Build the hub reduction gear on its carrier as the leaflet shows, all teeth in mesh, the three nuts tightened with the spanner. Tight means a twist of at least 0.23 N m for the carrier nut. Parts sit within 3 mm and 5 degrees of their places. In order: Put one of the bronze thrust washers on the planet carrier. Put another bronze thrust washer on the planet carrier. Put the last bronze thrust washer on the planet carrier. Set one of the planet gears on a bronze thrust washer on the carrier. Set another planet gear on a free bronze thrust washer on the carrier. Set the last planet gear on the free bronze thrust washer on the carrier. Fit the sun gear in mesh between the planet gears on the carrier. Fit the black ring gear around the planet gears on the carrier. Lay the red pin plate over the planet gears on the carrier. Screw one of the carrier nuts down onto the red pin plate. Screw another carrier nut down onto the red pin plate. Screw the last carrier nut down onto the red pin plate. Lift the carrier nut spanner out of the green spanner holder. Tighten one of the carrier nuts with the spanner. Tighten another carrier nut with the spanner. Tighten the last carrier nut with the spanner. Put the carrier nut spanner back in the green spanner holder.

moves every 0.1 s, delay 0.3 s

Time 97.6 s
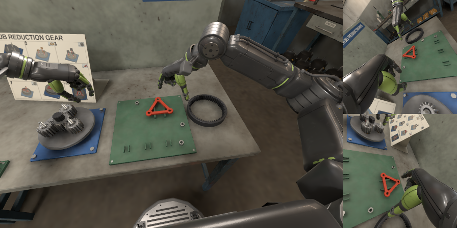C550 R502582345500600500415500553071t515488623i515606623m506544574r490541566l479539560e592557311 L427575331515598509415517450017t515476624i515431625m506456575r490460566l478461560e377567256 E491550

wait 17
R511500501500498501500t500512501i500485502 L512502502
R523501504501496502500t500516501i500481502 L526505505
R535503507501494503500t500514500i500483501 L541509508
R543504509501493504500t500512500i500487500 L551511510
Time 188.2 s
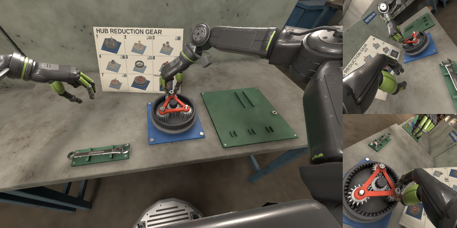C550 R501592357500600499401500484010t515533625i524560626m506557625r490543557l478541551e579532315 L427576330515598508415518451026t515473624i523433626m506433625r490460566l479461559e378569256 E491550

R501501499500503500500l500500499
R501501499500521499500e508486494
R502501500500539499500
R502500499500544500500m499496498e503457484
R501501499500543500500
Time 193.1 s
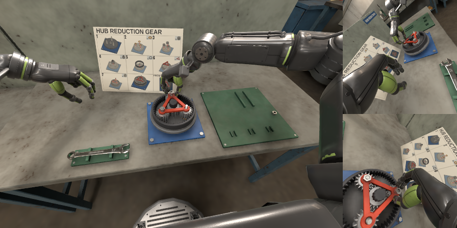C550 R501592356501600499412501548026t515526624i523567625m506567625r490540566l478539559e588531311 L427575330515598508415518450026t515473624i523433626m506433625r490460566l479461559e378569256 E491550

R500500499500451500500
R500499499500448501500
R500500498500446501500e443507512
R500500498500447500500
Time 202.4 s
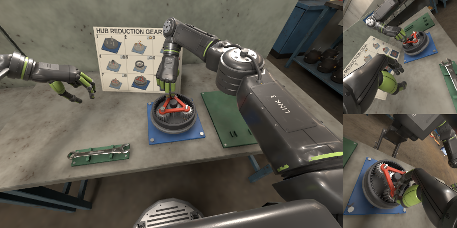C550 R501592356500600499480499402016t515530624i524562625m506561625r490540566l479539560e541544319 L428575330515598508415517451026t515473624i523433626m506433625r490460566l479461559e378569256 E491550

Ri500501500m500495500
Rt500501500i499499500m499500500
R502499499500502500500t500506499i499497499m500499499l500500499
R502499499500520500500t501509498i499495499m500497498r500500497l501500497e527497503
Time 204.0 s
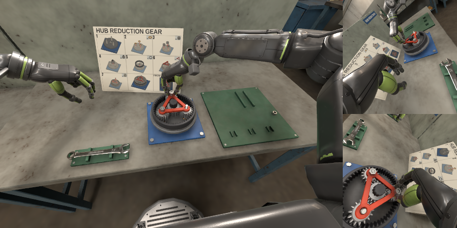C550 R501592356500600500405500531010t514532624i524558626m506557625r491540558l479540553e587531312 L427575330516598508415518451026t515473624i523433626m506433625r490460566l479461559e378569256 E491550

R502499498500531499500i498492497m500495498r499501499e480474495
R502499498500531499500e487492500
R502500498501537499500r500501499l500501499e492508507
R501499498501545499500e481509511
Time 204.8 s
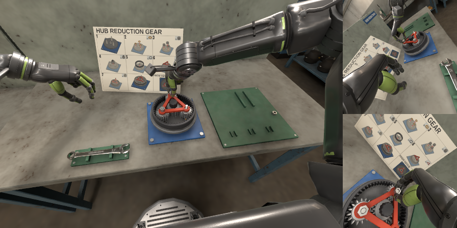C550 R501592356500600499481501598009t516533624i524559626m506556625r490542556l478542551e576514310 L427575330515598508415517451026t515473624i523433626m506433625r490460566l479461559e378569256 E491550

R500499499500553499500e462528514
R501499499500554499500
R501499499500554499500e458517503
R500499498500554499500t501510497m500498499r500501499
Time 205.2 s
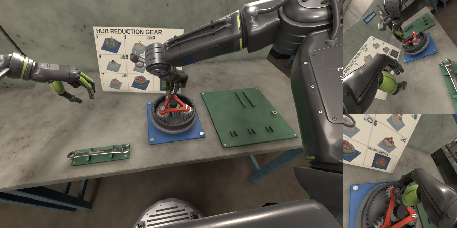C550 R502593356500600500557501582009t515532624i524558626m506555624r490542556l478542551e558515313 L428575330515598508415518450026t515473624i523433626m506433625r490460566l479461559e379569256 E491550

R500499499501553500500
R501499499501553500500i499494498
R501499499500539500500t502504499i499497499m500498499
Rt501499500i500501500m500499500r500499500
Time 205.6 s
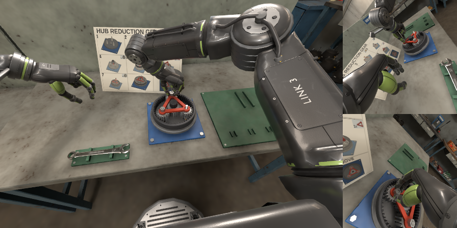C550 R502593356500600500599500516009t515532624i524557625m506555624r490542556l478542551e542524316 L428576330515598508415518451026t515473624i523433626m506433625r490460566l479461559e379569256 E491550

Rt501497500i500502500m500502500
R502499499500498500500t501495500i500504500m500504500
R502499500500484500500t501493500i500509500m500511500r500499502l500499502
R501499500500464500500t501495500i500508500m500510500r500499506l501498505
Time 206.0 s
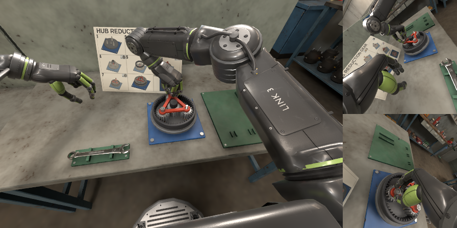C550 R502593356500600500596500473012t514531624i524559626m506556625r490542556l478542551e534532316 L428576330515598508415517451026t515473624i523433626m506433625r490460566l479461559e379569256 E491550

R501498499500451500500t500499500i500505500r500499505l500499504
R502498498500448500500l501498504
R502499498500448500500r500500502l500499504
R501499499500447500500m501500501r500500502l501499504
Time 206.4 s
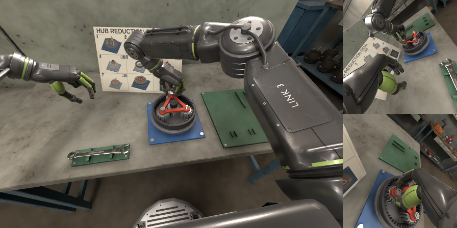C550 R502593356500600500600500499026t515524624i524566625m506565625r490541558l478541553e538529316 L428576330516598508415518451026t515473624i523433626m506433625r490460566l479461559e379569256 E491550

R500499500500447501500r500500502l500500503
R501499499500448501500t500501500r500500502e545495495
R501499499500448500500r500500502
R501499499499447500500r500500502e547504492
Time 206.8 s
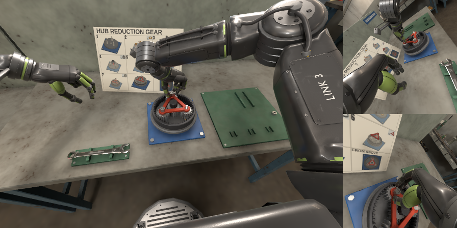C550 R502593356501600500571500571027t515525624i524567625m506567625r490540562l479539558e554522316 L428576330516598508415518450026t515473624i523433626m506433625r490460566l479461559e379569256 E491550

R502499499499449501500r500500502
R502499500500451501500e539510491
R501499500500454501500
R501499500500460501500
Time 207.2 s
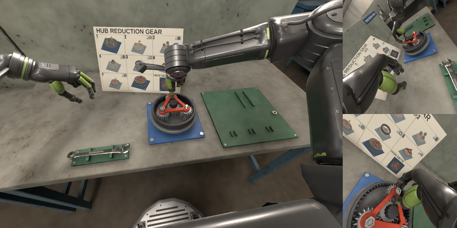C550 R501593356501600499489501599026t515526624i524567625m507567626r490540565l478539559e573522314 L427575330516598508415518451026t515473624i523433626m506433625r490460566l479461559e378569256 E491550

R501499500499464501500
R502499500499465501500
R501499500500465501500e503517503
R501500500500465500500
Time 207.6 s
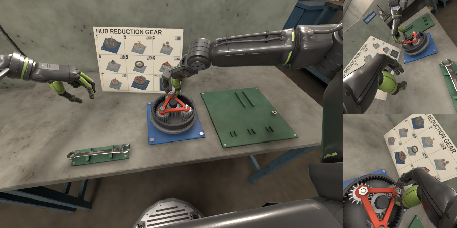C550 R501593356501600500431501572026t515526624i524567625m507567626r490540566l478539559e587526311 L427575330515598508415518450026t515473624i523433626m506433625r490460566l479461559e378569256 E491550

R500499499500464500500
R501500499500459500500
R501499499500455500500e474520513
R500499499500451501500
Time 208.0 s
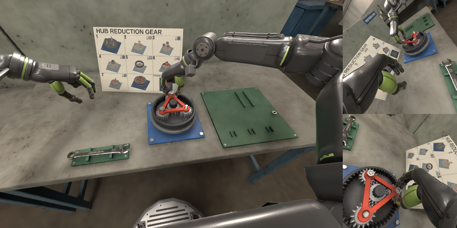C550 R501593356501600499404501528026t515526624i524567625m507567626r490540566l478539559e588534312 L427575330515598508415518450026t515473624i523433626m506433625r490460566l479461559e378569256 E491550

R500499499500448501500
R501500499500447500500e441506513
R500499499500447500500
R500499498500454499500
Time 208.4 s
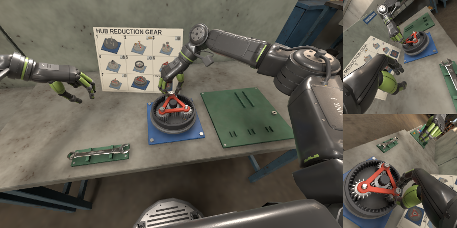C550 R501593356500600500408500461026t515526624i524567625m507567626r490540566l478539559e578543317 L427576330515598508415517450026t515473624i523433626m506433625r490460566l479461559e378569256 E491550

R501500498501461499500
R502500499501466499500t500504501i500495500m500494500e447494493
R502499499501480498500
R502497499t500504500i500495500m500494500
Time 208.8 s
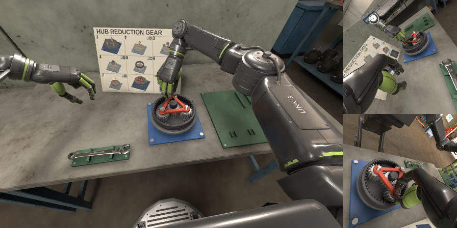C550 R501593356499600499457499410026t515526624i524567625m507567626r490540566l478539559e554546320 L428576330515598508415517450026t515473624i523433626m506433625r490460566l479461559e378570255 E491550

R503498499501501499500t500506500i500494500m500494500
Rt500506500i500495500m500494500
R502499499500502500500i500494500m500499500
Rt500500499i500494500m499499499
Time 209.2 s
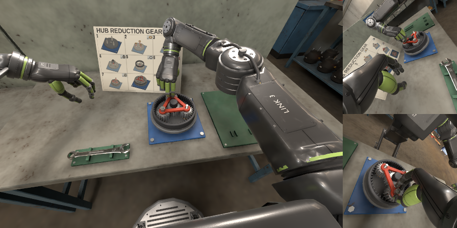C550 R502592356500600500480500402016t515530625i524562626m507561626r490540566l478539559e541543319 L428575330515598508415518451026t515473624i523433626m506433625r490460566l479461559e379569256 E491550

Rt500506498i500498499m499495498
Rt501510497i499497498m499492497r500500498l500500499
R501500499501503500500t501511497r500500497l501500497
R501500499501522500500
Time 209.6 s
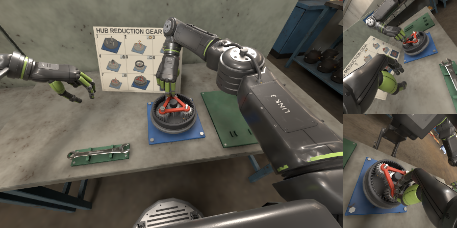C550 R501592356500600500478500402012t515532625i524558626m507561627r490540566l478539559e541543319 L428575330515598508415518451026t515473624i523433626m506433625r490460566l479461559e379569256 E491550

R502499499500542500500i499496498r500500497l501501497
R502499499500552500500t500510497i499495498m500492497r500500497l501501498e568496498
R502499499500554500500t500512497l500500498
R502499499500554501500i499494498m500491496r500500497l500500498e559491489
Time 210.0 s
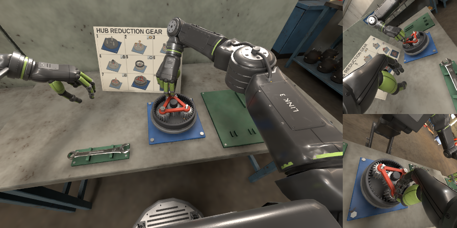C550 R502592357501600500457501410010t516534624i524558625m506560626r490540563l479539557e547543320 L428575330516598508415518450026t515473624i523433626m506433625r490460566l479461559e379569256 E491550

R501499499501553501500l500500498
R501500499501551500500t500512496r500500497l500501498e538480485
R502500500500547501500
R502499500500541501500e514469487
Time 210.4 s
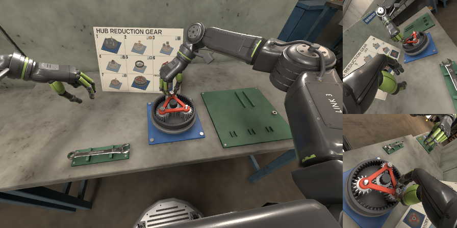C550 R501593356502600500409501458010t515534625i524558625m506560626r491540560l479540554e574541318 L428576330516598508415518451026t515473624i523433626m506433625r490460566l479461559e378569256 E491550

R501500500501537500500r499501499l500501499
R501500500501534500500e491458490
R502499500501532500500
R502500500500531500500t500513496r500501499l500501499
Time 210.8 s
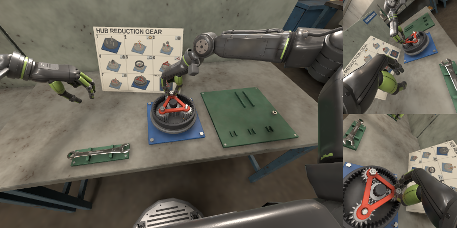C550 R501593356501600499406501533009t515534624i524557625m507560626r491540558l479541552e587530312 L427575330515598508415518451026t515473624i523433626m506433625r490460566l479461559e378569256 E491550

R502500500500530500500e481477495
R502500500500531500500e489495501
R502500500500537500500r500502499e492510508
R502500500500545500500e482510511
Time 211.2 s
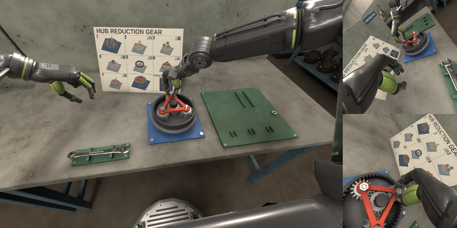C550 R501593356501600499431501572009t515534624i524557625m507560626r490541557l478542551e581513308 L427576330516598508415518451026t515473624i523433626m506433625r490460566l479461559e379569256 E491550

R502500500500550500500
R502500499500553499500
R502500499500554499500
R502500499501554499500e458516511
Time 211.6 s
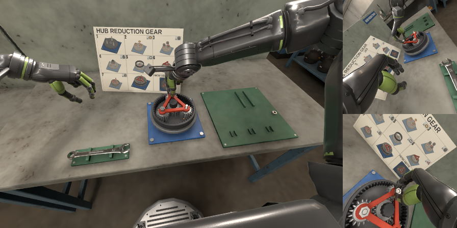C550 R501593356500600499482501598009t516534625i524557625m507559626r490543556l478542551e575513310 L428575330515598508415517451026t515473624i523433626m506433625r490460566l479461559e378569256 E491550

R502500499500554500500e463527513
R502500499500553500500
R502500498500553499500
R501500498500553500500
